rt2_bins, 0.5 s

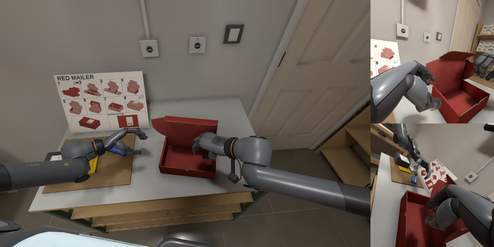R 440 -2 973, 14 24 -96, 46 84 27, 20, tips 17 29 124, 25 64 125, 6 66 125, -14 64 121. L 458 244 955, 10 -78 -62, -94 12 -32, 46, tips 17 -15 123, 26 -78 125, 6 -78 125, -15 -78 121. Base. Head 9 50. Camera 126 12 1515, 64 10 -76, 15 -99 0

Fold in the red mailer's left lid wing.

0 138 138 97 93 148 134 237 128 133 127 128 124 128 128 124 128 128 125 128 140 142 131 79 177 138 118 128 130 128 128 125 128 128 127 128 128 126 128 128 128 128 128 128
